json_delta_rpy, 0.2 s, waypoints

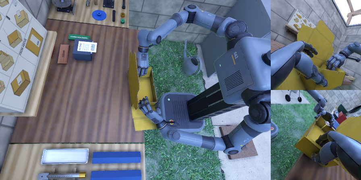R 556 -127 809, 9 5 -99, -9 99 4, 25, tips 17 38 122, 26 79 124, 6 79 124, -15 77 120. L 510 92 832, 11 -98 -13, -87 -3 -50, 83, tips 18 10 123, 27 -89 125, 6 -91 124, -17 -97 120. Base. Camera 739 360 1636, -16 -38 -91, -99 2 16

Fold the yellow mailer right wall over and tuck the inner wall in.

{"right": {"position": {"x": 0.7, "y": 2.1, "z": -0.1}, "rotation": {"roll": 0.2, "pitch": 0.2, "yaw": 0.0}, "grip": 0.07, "thumb": {"thumb_x": 2.0, "thumb_y": 15.6, "thumb_z": -5.5}, "index": {"index_x": 0.1, "index_y": -7.2, "index_z": 0.0}, "middle": {"middle_x": 0.0, "middle_y": -2.2, "middle_z": 0.0}, "ring": {"ring_x": 0.0, "ring_y": -2.0, "ring_z": 0.0}}, "left": {"position": {"x": 0.7, "y": 0.4, "z": -10.2}, "rotation": {"roll": -0.4, "pitch": 2.7, "yaw": 0.1}, "grip": 0.84, "thumb": {"thumb_x": -1.4, "thumb_y": -2.7, "thumb_z": 1.0}, "index": {"index_x": -0.2, "index_y": 0.2, "index_z": 0.0}, "middle": {"middle_x": 0.0, "middle_y": -0.1, "middle_z": -0.1}, "ring": {"ring_x": 1.1, "ring_y": 11.1, "ring_z": 1.3}}}
